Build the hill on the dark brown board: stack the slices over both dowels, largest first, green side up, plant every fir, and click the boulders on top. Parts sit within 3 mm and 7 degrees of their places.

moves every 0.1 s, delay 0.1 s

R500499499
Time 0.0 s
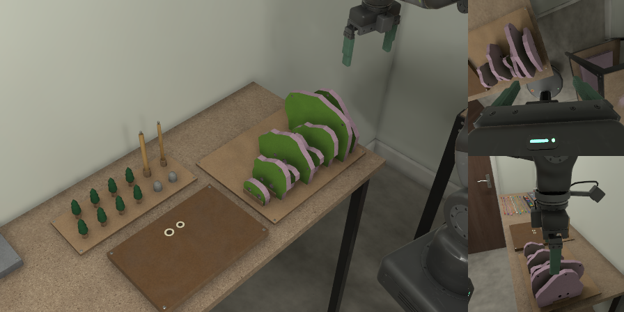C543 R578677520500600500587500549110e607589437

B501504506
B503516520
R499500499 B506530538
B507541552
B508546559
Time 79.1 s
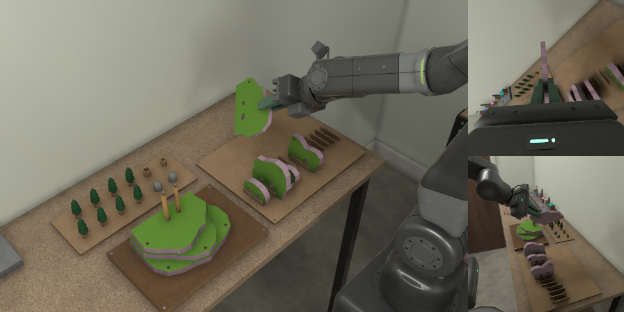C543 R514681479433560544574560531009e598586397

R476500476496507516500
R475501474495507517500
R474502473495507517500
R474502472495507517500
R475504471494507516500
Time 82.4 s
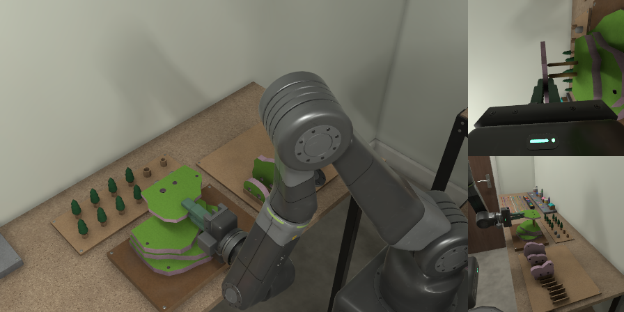C543 R474707432431500573500600500009e522613384

R502525499498500498500
R502524499497500498500
R501520500497500498500
R501511500
hold
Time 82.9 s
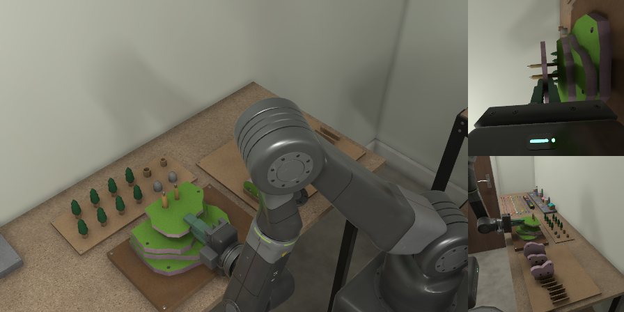C543 R475719432431505573504600496009e514622381

hold
hold
R501500501500500500512
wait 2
R501499500
hold
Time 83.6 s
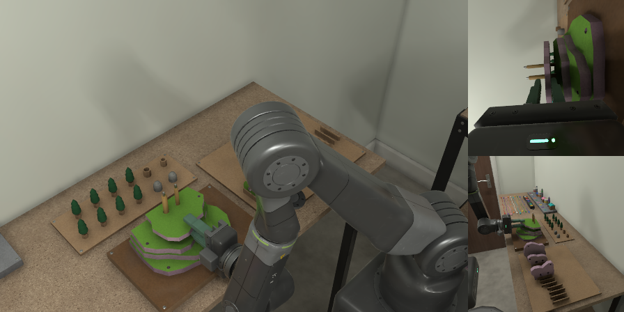C543 R475720432431506573504600496021e513622381

hold
R502499499500500500500
R504500497
R508501494
R511502490
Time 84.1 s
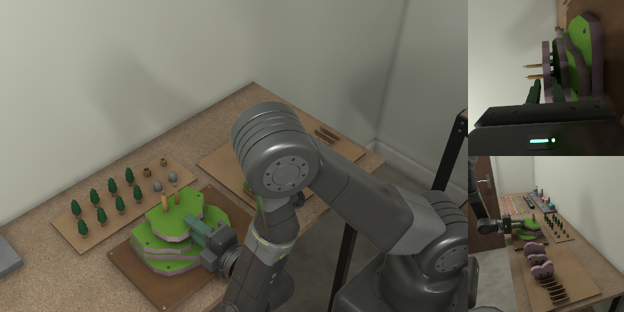C543 R475720431431506573505600495021e513622381

R512502488
R512501489
R509500492
R505499497
hold
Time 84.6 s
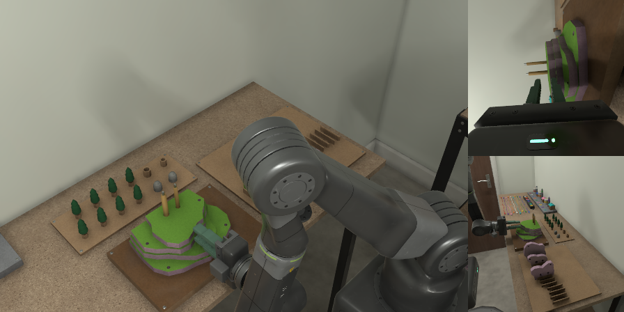C543 R480721426431506572504600496021e514624375

hold
hold
R501484500
R501467500
R502455501
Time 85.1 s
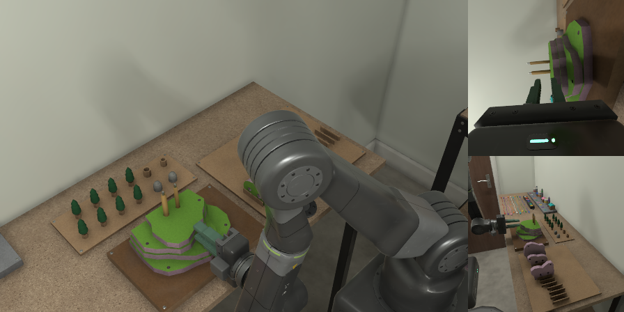C543 R480716426431506573504600496021e516621375

R501450502499499499508
R502450506498496496500
R504456511497492493500
R506470515497488491500
R506483517497486489500
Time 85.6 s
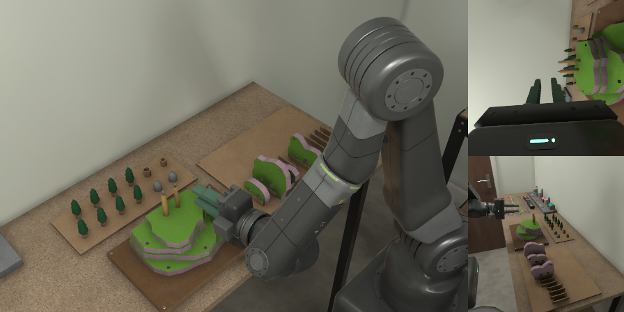C543 R481692429426514566512599493024e548596389

R507491519498486488500
R508494520499486488500
R509497520501486487500
R509498520502487486500
R509500520503488486500
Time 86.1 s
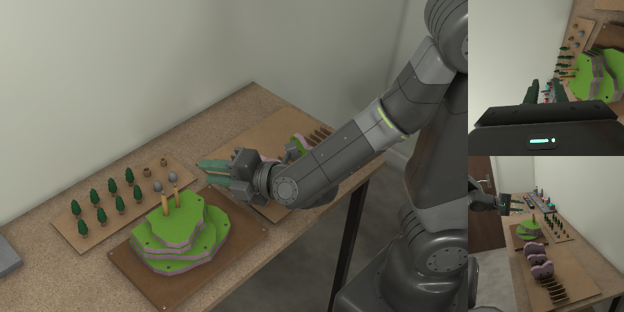C543 R485689439417533545536593498029e576587402

R509502519503488486500
R509504519504489485500
R509504518504489485500
R509505517504489485500
R509506516504489485500
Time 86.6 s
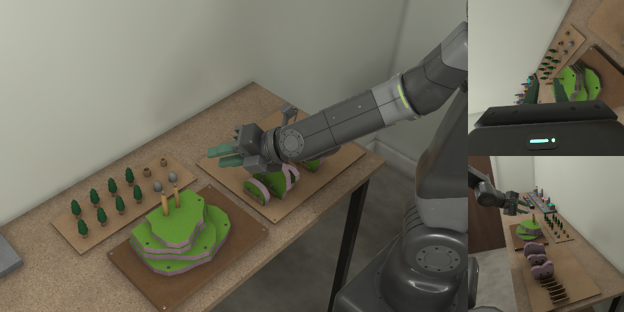C543 R490690449420553530558580514029e588586403

R508507516503490485500
R508508516503490484500
R509509516503490484500
R509509515502490484500
R509509514502490484500
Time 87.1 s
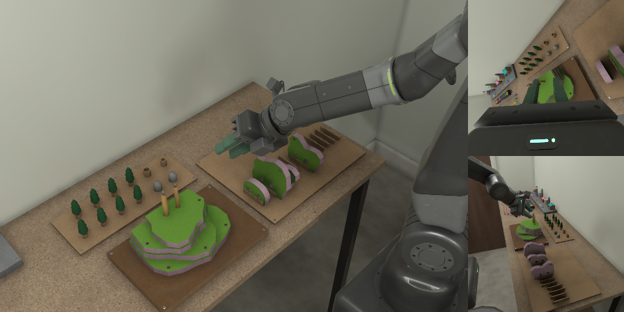C543 R495694457434572519574559532029e587586404

R509509514502490484500
R508509513501490484500
R508510512501490484500
R509510512501490484500
R509510512500490484500
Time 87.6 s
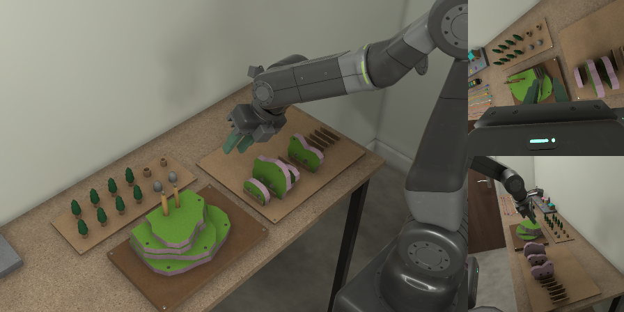C543 R499699464455589510581535548029e579587409

R509510512499491484500
R509510511499491484500
R509510511499491484500
R509509511499491484500
R508508509499492486500
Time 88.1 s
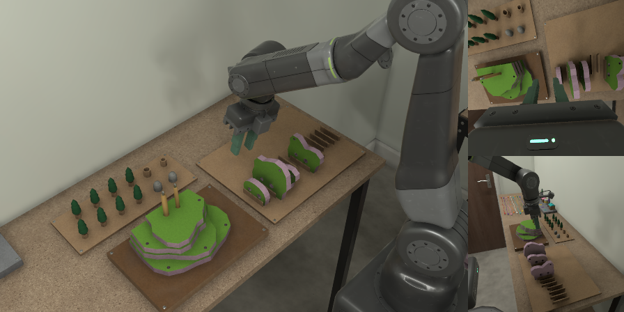C543 R504704470483598503578512561029e568590417

R506507507499493488500
R505505505499495491500
R504503504499497494500
R503501502500499497500
hold
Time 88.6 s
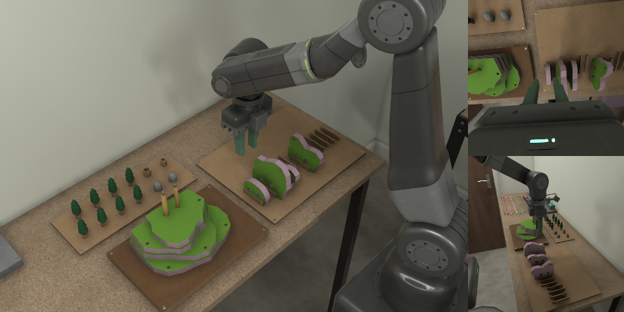C543 R507707474500600500573500569029e560593422

hold
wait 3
R501500498
hold
hold
hold
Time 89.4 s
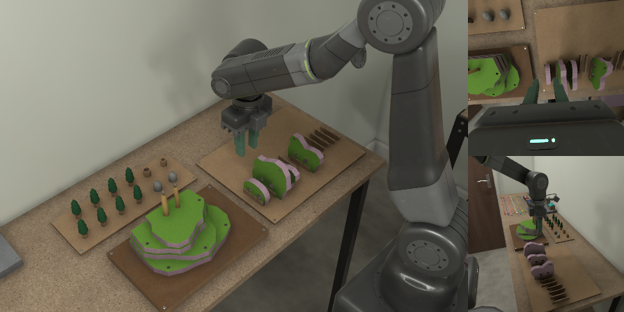C543 R507707473500600500573500569029e559593422

R513503502
R525506504
R532510504
R531513504
R522519502
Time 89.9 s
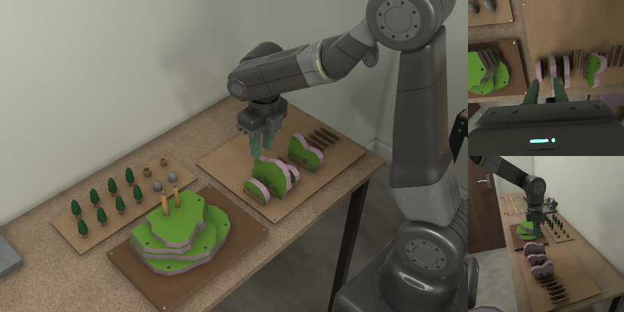C543 R517711475500600500573500569029e563592422

R510523501
R503522500
R501518500
R501509500
hold
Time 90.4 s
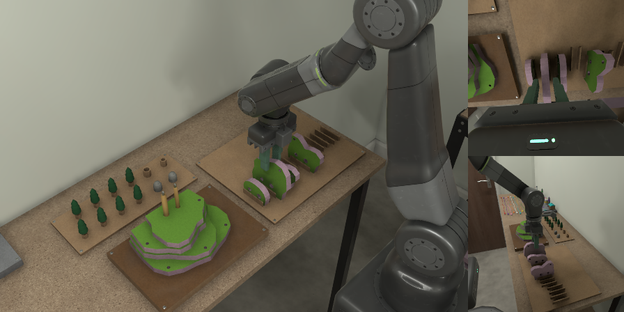C543 R521722475500600500573500569029e559594426

R501499499
R500499499500500500496
hold
hold
hold
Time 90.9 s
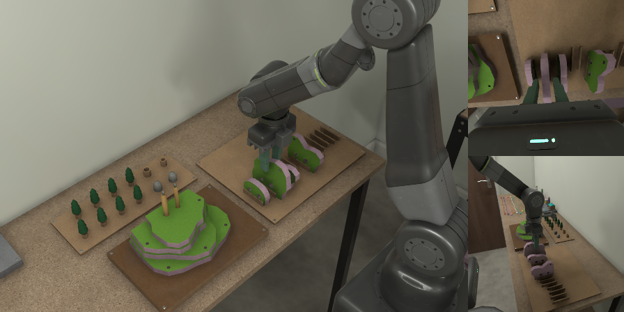C543 R521722475500600500573500569029e559594427

hold
R501500500500500500496
hold
R501500499500500500496
hold
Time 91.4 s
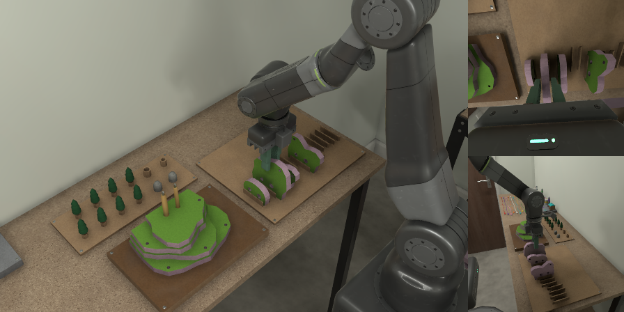C543 R521722476500600500573500569017e559594427

R500499499500500501496
hold
R501499500500500500497
hold
R501500500500500500497
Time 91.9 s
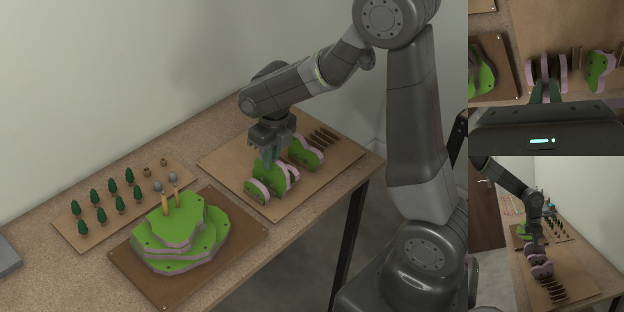C543 R521722475500600500573500569012e559594427

hold
hold
R501500499500500500497
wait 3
R500484500
R500468499
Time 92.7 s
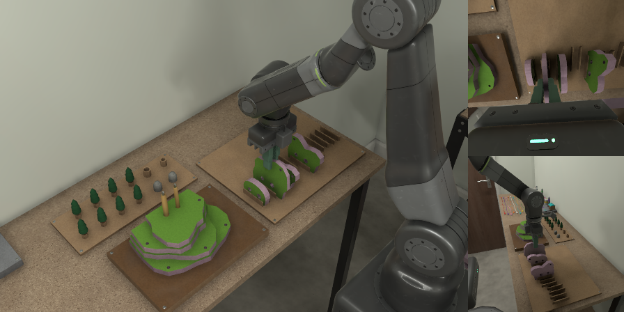C543 R521722475500600500573500569009e559594427

R499457498501501503500
R496456496502503506500
R492466494503505510500
R489480491503507514500
R488489490503509516500
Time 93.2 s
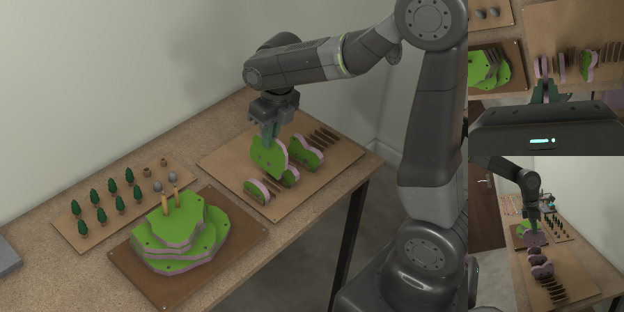C543 R519702474491600503575505566009e572589416

R487490490503509517500
R487491490503509517500
R487492490502509516500
R487492490501509516500
R487492489501510517500
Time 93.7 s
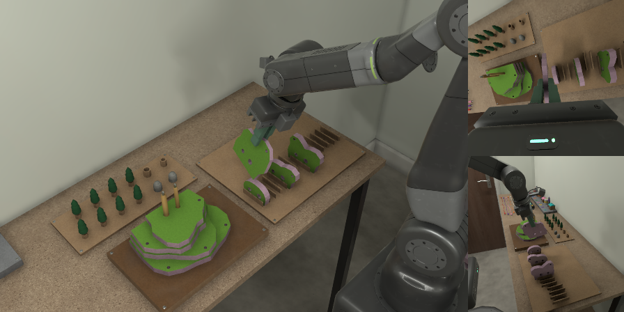C543 R512697469463592512581525553009e583587408

R487492489501510517500
R487492488500509516500
R486492488499509516500
R486492488499509516500
R486492488498510516500
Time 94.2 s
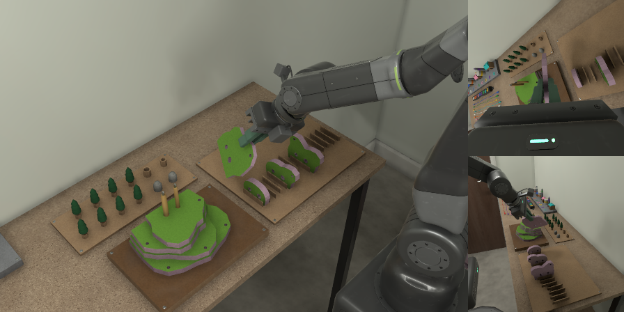C543 R504693463441577521578549539009e590586403

R486493487497510517500
R486494486497509516500
R485495486497509516500
R484495485497510516500
R485495484496510516500
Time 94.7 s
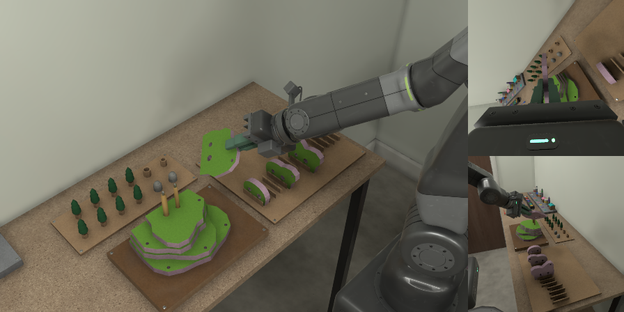C543 R496690456425558531565572523009e592586402

R484496483496509516500
R484497483496509515500
R483498483496510515500
R484500483496511515500
R484502483497511515500
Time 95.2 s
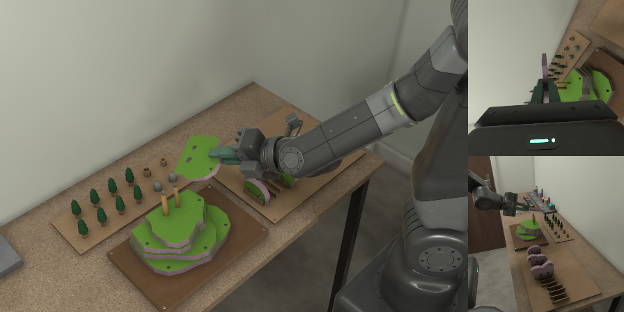C543 R488688448418538543545589507009e582587404

R484502483498511515500
R484503484499512515500
R484504484501512514500
R486506485502512514500
R488507486503512514500
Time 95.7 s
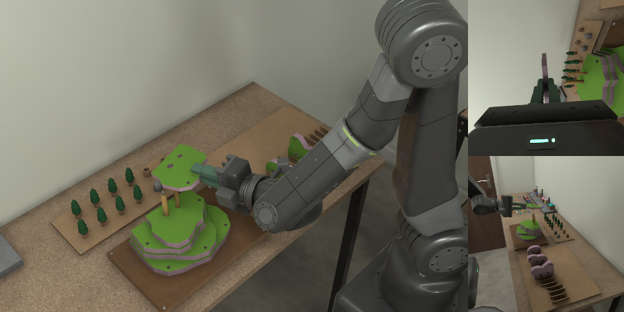C543 R479690439422517560520598497009e557592398

R491515488503511512500
R493523491502508510500
R496525496501504506500
R500521500
R502511501
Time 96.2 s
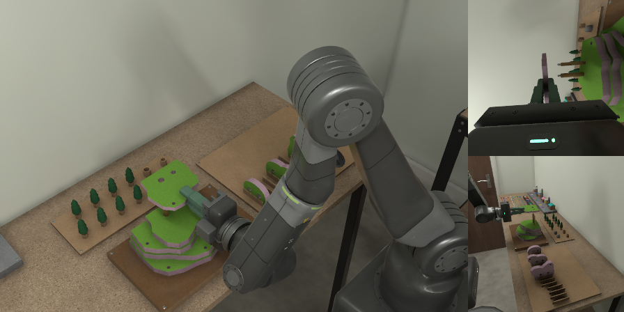C543 R474699433431500572500600500009e530606387

hold
R501500500
hold
hold
hold
R501499501
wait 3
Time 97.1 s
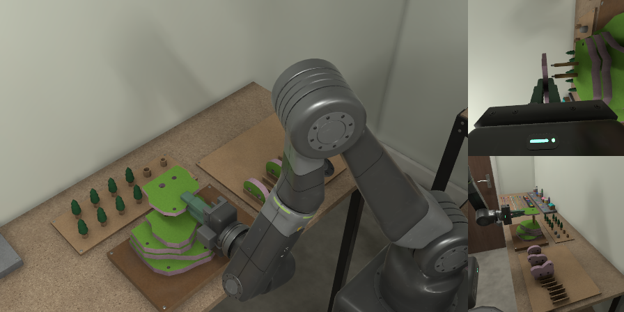C543 R474702433431500572500600500009e527609386

R501502501501501500500
R500505502
R500507501
R501508501
R502508500
R501509500
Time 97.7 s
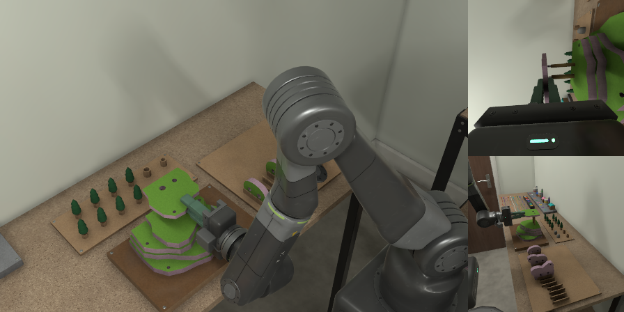C543 R474705433432500573500600501009e523612385

R502514499499500499500
R503518498498500498500
R502518499497500497500
R501516500497500497500
R501510501
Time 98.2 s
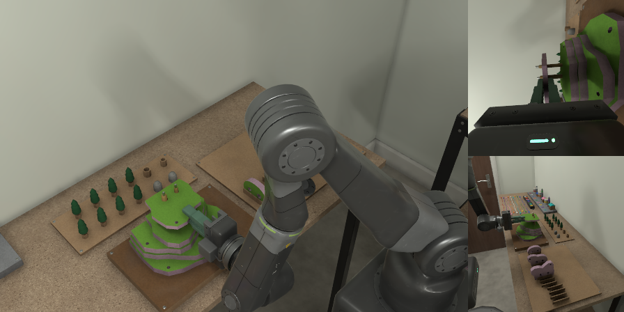C543 R474713433432503573503600498009e518617383

R501503501499500499500
R501499500499500500500
hold
R501500500500500500511
hold
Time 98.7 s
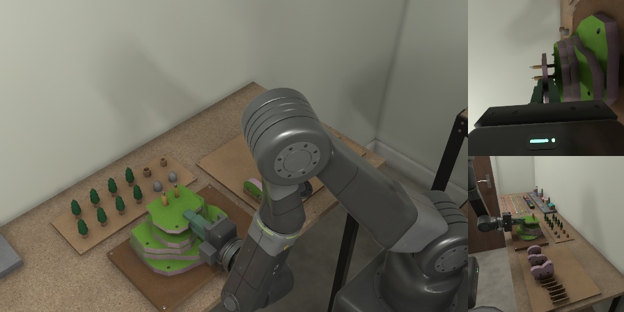C543 R474716433432506573504600496009e517618383

hold
hold
hold
R503499499
R505500496
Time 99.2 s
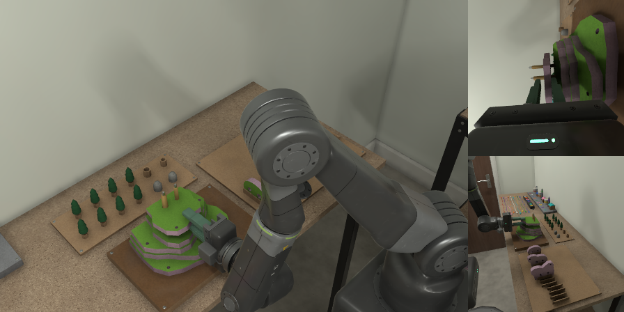C543 R474716433432506573505600496021e517618383

R509501492
R512502490
R512502489
R511501490
R507500493
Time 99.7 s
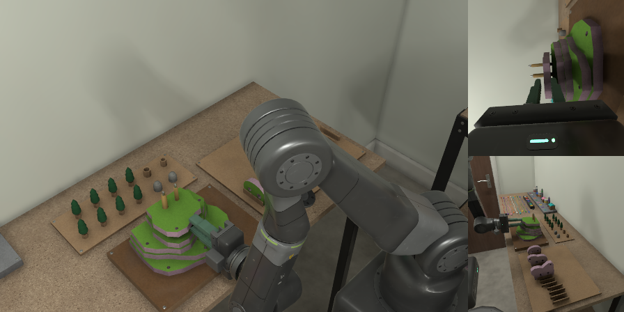C543 R478717429432506573505600496020e517620378

hold
hold
hold
R501484501
R501468501
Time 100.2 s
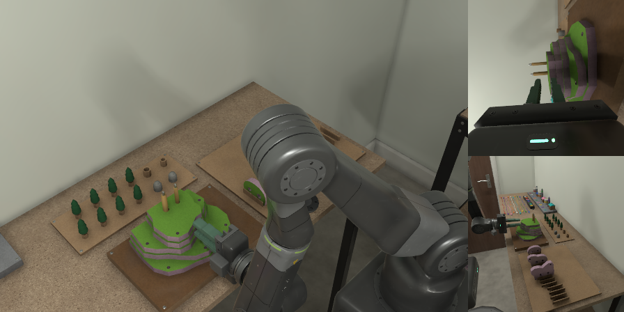C543 R480717427432506573505600496020e517620376

R502455502
R503451504499498498508
R507456512499494493500
R511466520499491489500
R514480524499489487500
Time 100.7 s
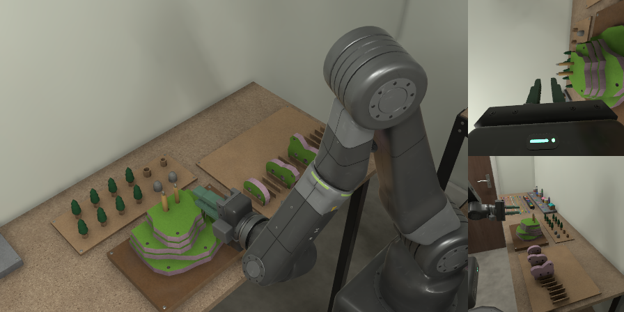C543 R482694430428512569512599495020e544598388

R516490526500488486500
R517497528501489485500
R518499529502490485500
R519500529503490485500
R519501529503490484500
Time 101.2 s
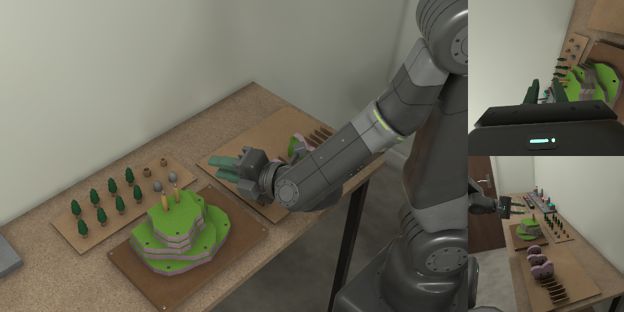C543 R490690445422531554538592502028e573588402

R518503529504491484500
R517504528504492484500
R517506526504492484500
R517507525503492484500
R516508524503492484500
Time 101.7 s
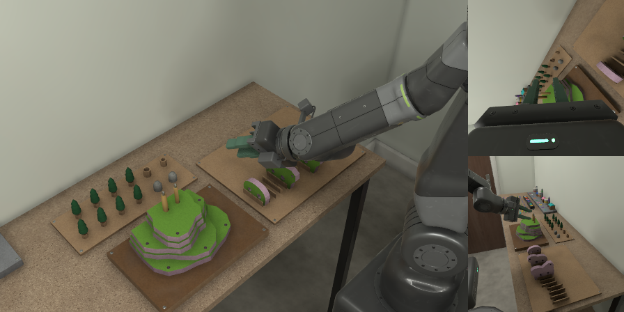C543 R500693459426551543562577516028e588586403

R515508523503491484500
R515509523502491483500
R516511522501492483500
R516511522501492483500
R515510521501491484500
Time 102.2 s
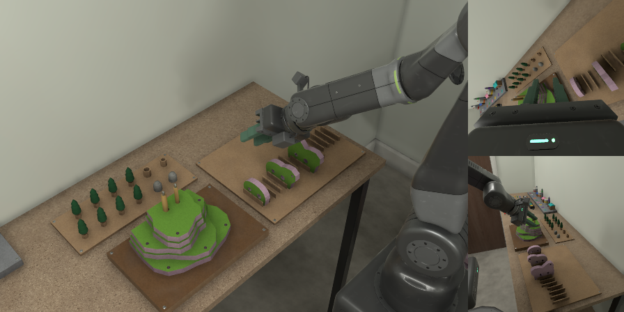C543 R508697471438571534578554530028e587586405

R515511520500491484500
R515511518499491484500
R514511518498490484500
R514511517498490484500
R514511517497490484500
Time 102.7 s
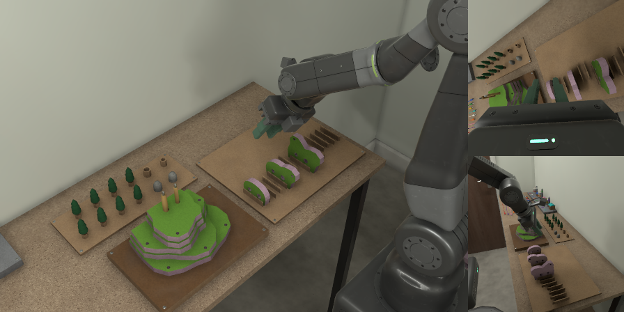C543 R516703481456587523584531545028e581587412

R514511516497491485500
R514511516496491485500
R514511515496490485500
R513511515495490485500
R513511514495491485500
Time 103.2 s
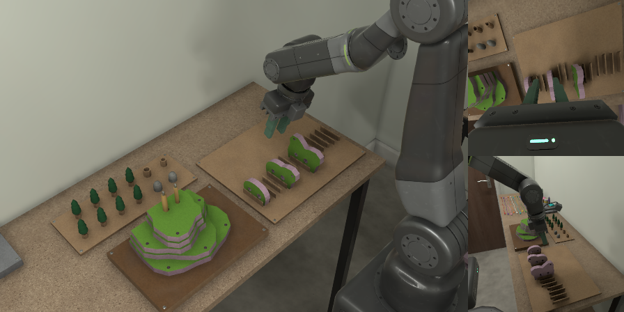C543 R524709490480597510580511559028e572590423

R511509512496492487500
R509508509496493490500
R507505507497495493500
R506504504498497495500
R503501502
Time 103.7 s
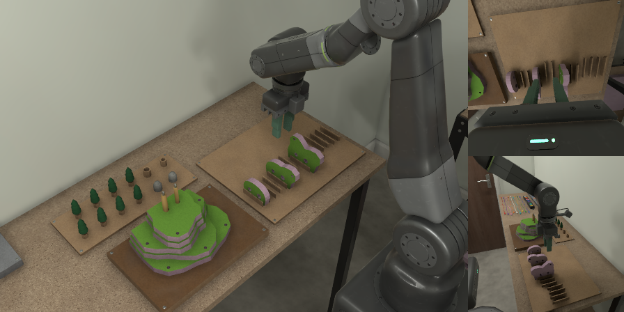C543 R529713496498600501573501568028e564594433

R501500500500500499500
hold
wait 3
R501500498
hold
hold
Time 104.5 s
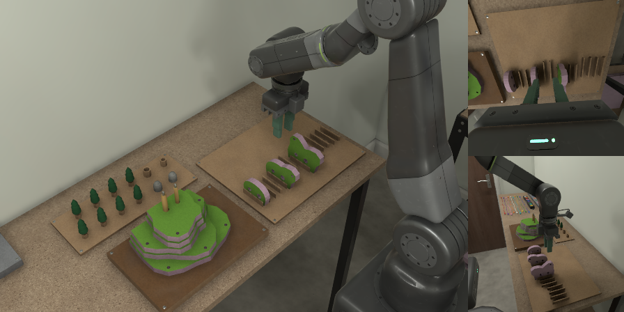C543 R529714496500600500573500568028e563595434

R500499499
hold
R502500500
R514504505
R525509511
R527515512
R521520510
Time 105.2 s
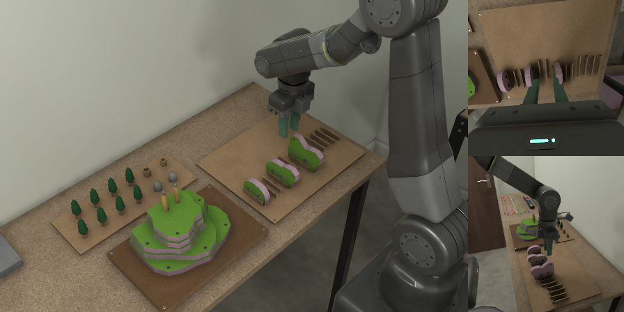C543 R534716498500600500573500568028e564595436

R512521505500499499500
R505519501
R501510499
R500503498
hold
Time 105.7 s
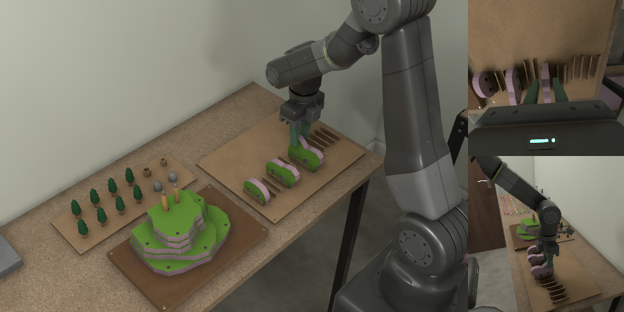C543 R540725501501600500572500569028e562598443

R500499499500500500496
hold
hold
hold
R501499499501500500496
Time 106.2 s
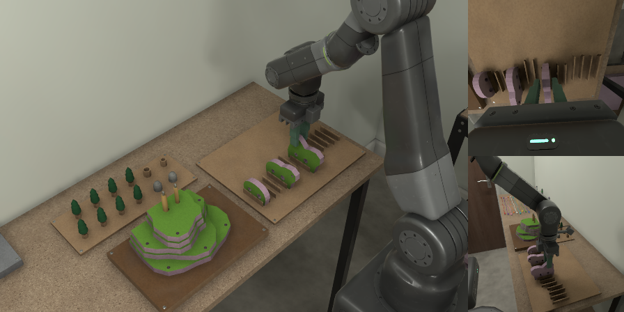C543 R540725501501600500572500569024e562598443

hold
R500499499500500500496
hold
R500500500500500500496
hold
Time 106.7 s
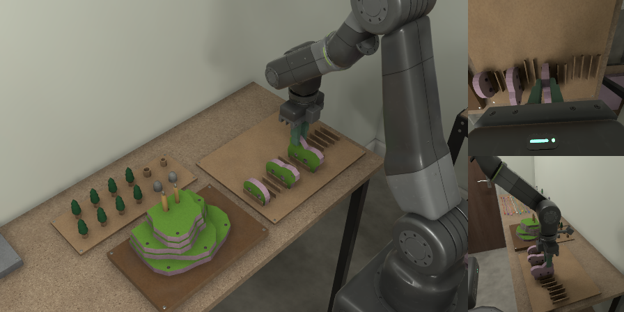C543 R540725501501600500572500569015e562598442

R501500499500500501497
hold
R501499499500500500497
hold
hold
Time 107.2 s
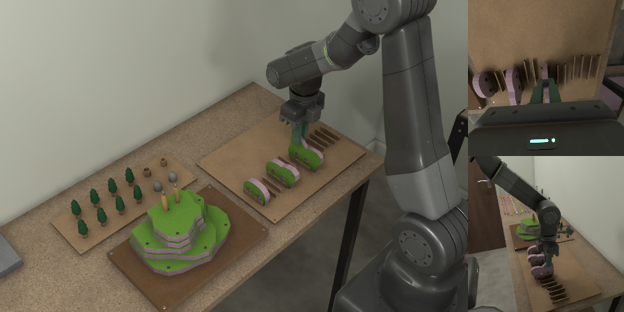C543 R540725501500600500572500569011e562598442

R500485499
R500469499500500500497
R500456499
R499452498501501501500
R493459494504504506500
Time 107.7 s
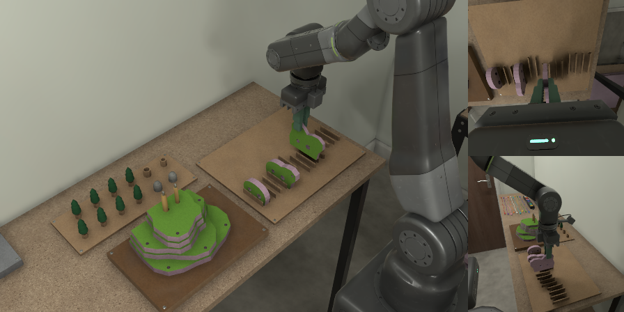C543 R540711501500600500572500569009e567595436

R487471488506507511500
R485482486507509514500
R484489486507510515500
R484492486507509515500
R484491486506509515500
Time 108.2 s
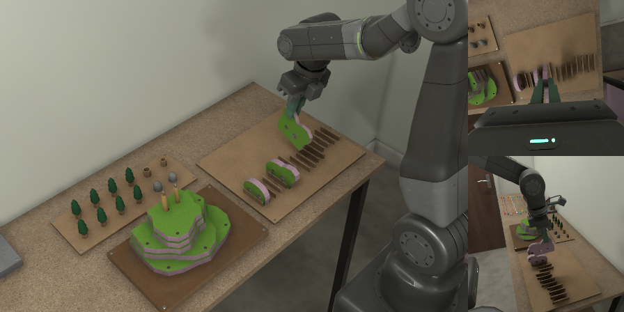C543 R533699495479597513581509558009e577589421

R484491486505509515500
R483492486505509515500
R483493485504509515500
R482492484503509516500
R482492484503509516500
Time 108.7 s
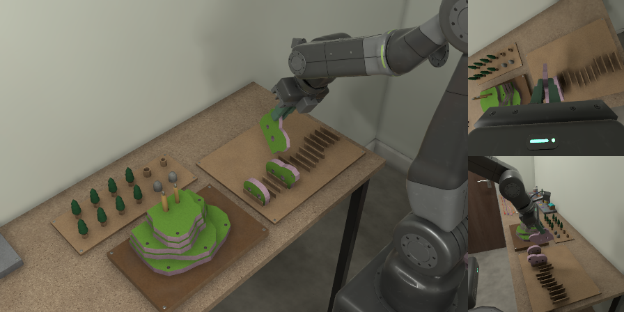C543 R523695487457586528585527545009e584587410

R483493484502509516500
R482493483501509516500
R482493483500509516500
R481494482500508516500
R481494482499508517500
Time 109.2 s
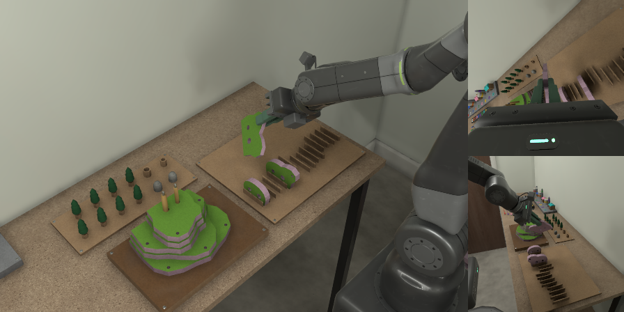C543 R514692479440570539580551532009e590586403

R481494481498508517500
R481494480498508516500
R480495478498508516500
R479496477497507517500
R478496477496507517500
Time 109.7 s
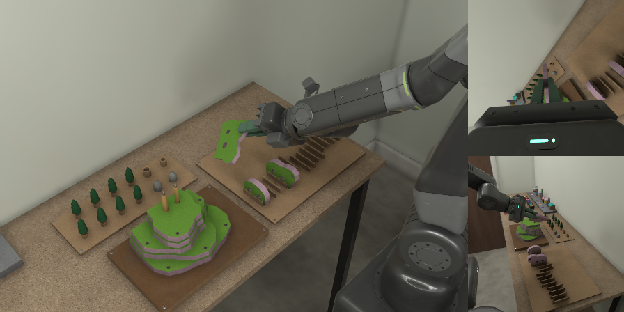C543 R504689470429553547567572520009e590586403

R478497477496507516500
R478499477496507516500
R478501476496507516500
R477502475496508516500
R477502475497508517500
